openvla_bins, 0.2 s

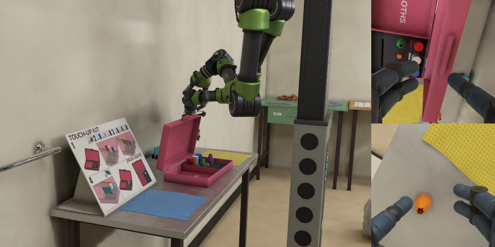R 46 72 2436, 16 96 23, 28 18 -94, 49, tips 0 -33 146, 12 32 147, -12 32 147. L 36 -80 1986, -25 94 23, -92 -31 24, 34, tips 0 26 145, 12 -25 147, -12 -25 147. Base. Camera 1418, 2 -99 -17

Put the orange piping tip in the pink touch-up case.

119 130 133 129 115 125 98 128 128 128 128 128 128 128 128 128 119 136 129 130 135 135 68 128 128 128 128 128 128 128 128 128 128 128 128
